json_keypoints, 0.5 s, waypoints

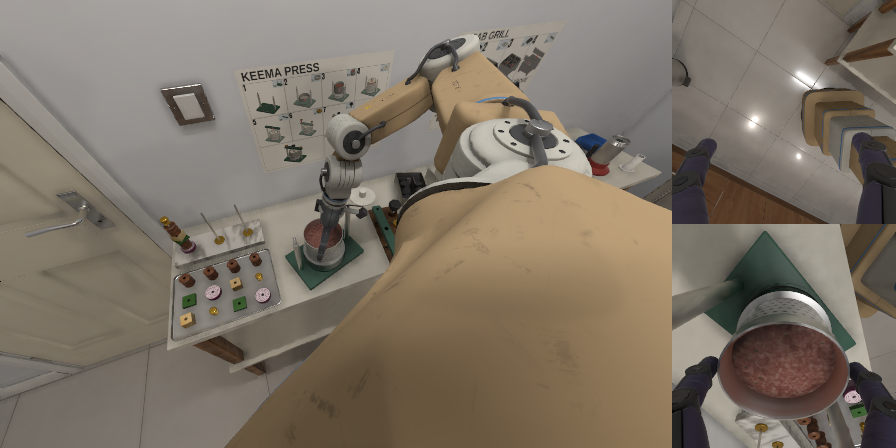R 301 -368 115, 18 9 -98, -45 89 0, 123, tips 0 -70 146, 0 69 147. L 346 417 345, 0 0 -100, 0 -100 0, 126, tips 0 75 146, 0 -74 147. Base. Head -56 52. Camera 57 -63 663, 34 -51 -79, -83 -56 0
{"right": {"points": [279.8, -379.6, 232.5, 333.7, -432.1, 114.9, 268.8, -304.9, 115.1], "thumb": [0.0, -70.3, 146.4], "index": [0.0, 69.1, 146.8]}, "left": {"points": [346.0, 417.4, 464.9, 345.7, 344.3, 344.9, 345.7, 490.4, 344.8], "thumb": [0.0, 74.6, 146.0], "index": [0.0, -74.1, 146.5]}, "base": [0.0, 0.0, 0.000], "head": [-0.980, 0.903]}

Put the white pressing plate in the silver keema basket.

{"right": {"points": [305.8, -387.5, 280.3, 355.2, -431.0, 162.7, 299.6, -321.8, 162.8], "thumb": [0.0, -59.1, 148.0], "index": [0.0, 54.9, 150.0]}, "left": {"points": [345.4, 417.6, 465.1, 345.3, 344.4, 345.2, 345.2, 490.5, 345.0]}, "base": [0.1, 0.2, 0.000]}
